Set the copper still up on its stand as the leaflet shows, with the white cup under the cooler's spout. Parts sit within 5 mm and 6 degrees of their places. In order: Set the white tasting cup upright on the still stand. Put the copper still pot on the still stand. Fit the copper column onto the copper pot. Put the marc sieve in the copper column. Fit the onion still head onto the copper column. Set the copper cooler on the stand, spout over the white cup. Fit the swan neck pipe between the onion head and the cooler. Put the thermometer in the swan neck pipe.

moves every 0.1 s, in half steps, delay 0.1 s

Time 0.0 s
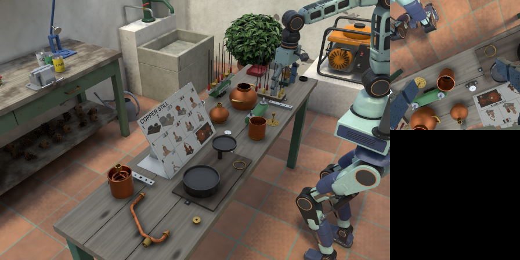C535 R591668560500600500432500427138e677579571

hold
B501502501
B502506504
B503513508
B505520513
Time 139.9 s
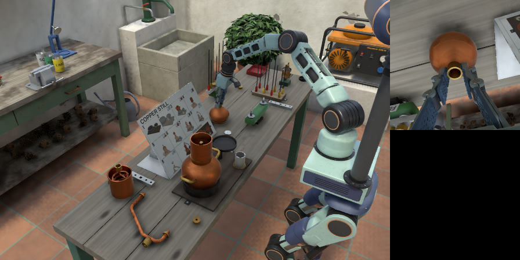C535 R534731641484598512445501416026e599624575

R504454495
R507430483500498500500
R510416467
R508408450500496500500
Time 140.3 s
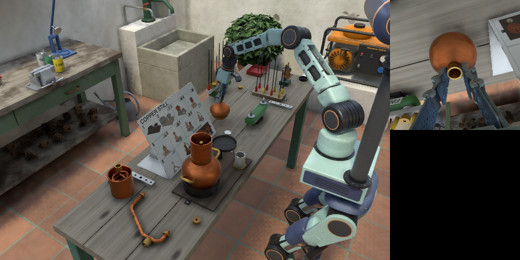C535 R535720639484598512446501416026e601619572

R508412438501494498500
R504420430
R500424423498496499500
R498428416498494499500
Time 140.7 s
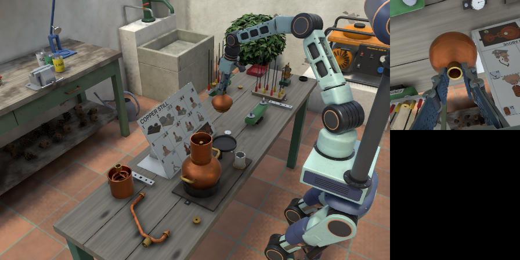C535 R536701625484598512448502415026e606603561

R498434416498494499500
R493436410498494499500
R495440411499494498500
R494442408500494500500
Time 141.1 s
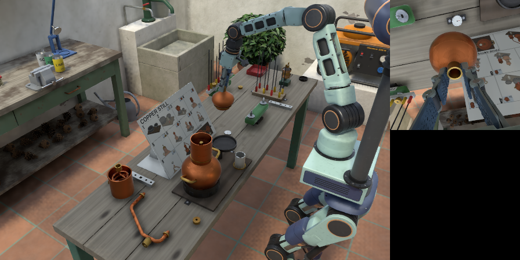C535 R535687606483598511452501412026e611592547

R490444405500494500500
R490446405498494499500
R485448408498494499500
R485450408498494499500
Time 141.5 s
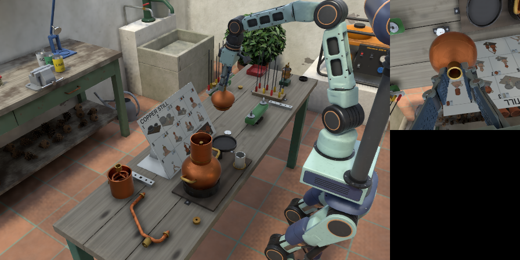C535 R532675585482598510456501410026e615584532

R482452407500494500500
R478456406500494500500
R475458403500494500500
R470460404498494499500
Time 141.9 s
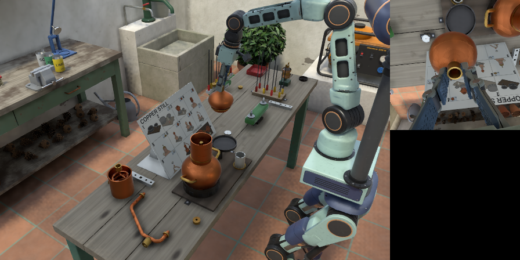C535 R528664565482598509460501408026e618581521

R468462405498494499500
R463468406500494500500
R460470403499494502500
R458474402498494501500
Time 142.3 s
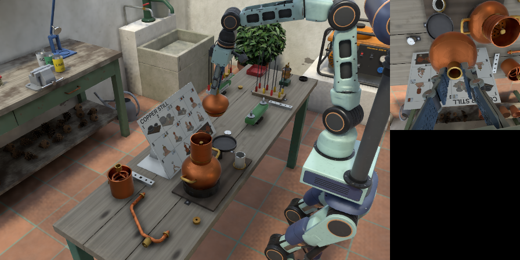C535 R520657544482598508464501407026e618580516

R457480406498496499500e474506509
R455488405500496500500e467510511
R456496403499496502500
R466510419498496501500
